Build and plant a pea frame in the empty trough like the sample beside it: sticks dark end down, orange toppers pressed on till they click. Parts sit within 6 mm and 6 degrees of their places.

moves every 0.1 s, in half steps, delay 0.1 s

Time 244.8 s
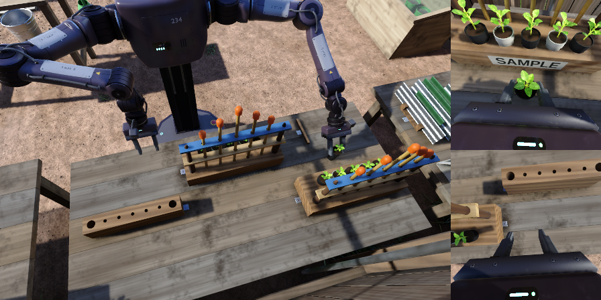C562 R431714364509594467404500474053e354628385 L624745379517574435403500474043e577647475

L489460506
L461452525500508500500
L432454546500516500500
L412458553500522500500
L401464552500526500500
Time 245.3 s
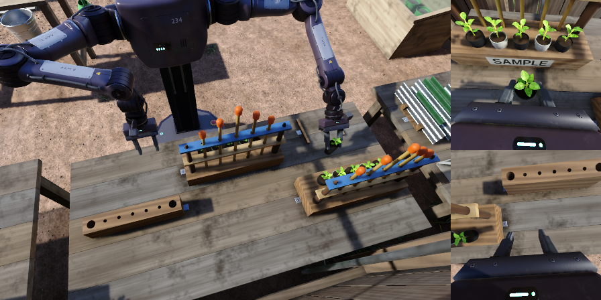C562 R431714364509594467404500474053e354628385 L614735386512574434402500482043e576644493

L394470547500528500500
L392474541500530500500
L390474535500532500500e478506553
L386474530500532500500
L384474524500532503500
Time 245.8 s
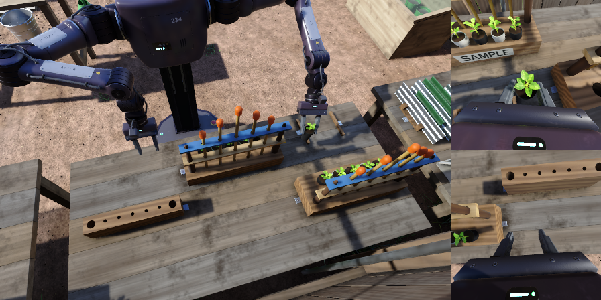C562 R431714364509594467404500474053e354628385 L585728397495574433400501509043e569645511

L382476518501532502500
L382478505500530500500
L384482497500530500500e506504488
L385486486501528502500e513506475
L392488475498524501500
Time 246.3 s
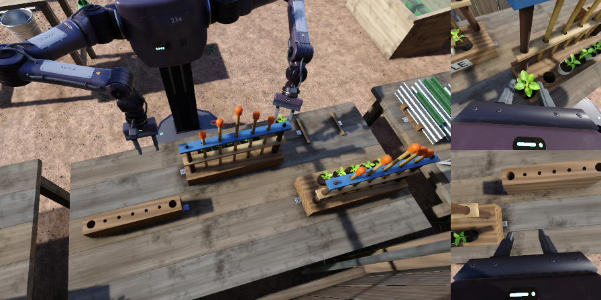C562 R431714364509594467404500474053e355628385 L554722398476574438407501537043e569644512

L410500472498520501500
L432510472500514500500
L462516481500508500500
L486514495
L497508502
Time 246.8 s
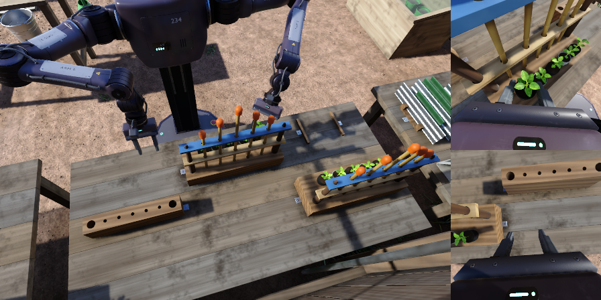C562 R431714364509594467404500474053e355628385 L536724391467574441413501550043e574644501

hold
hold
hold
hold
hold
